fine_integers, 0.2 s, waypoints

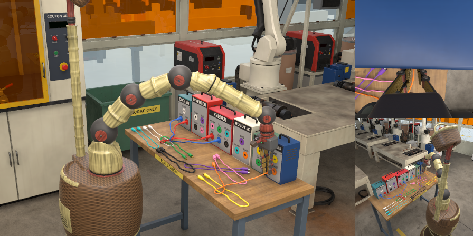R 666 -430 71, 14 1 -99, 5 -100 0, 15. Base. Camera -618 -1742 958, 49 81 -34, 86 -51 1
66645,-43016,7138,-31289,-775,-2256,1544,0,0,0

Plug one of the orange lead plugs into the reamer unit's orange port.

67250,-43093,7172,-31294,-779,-2515,0,-9,1,0
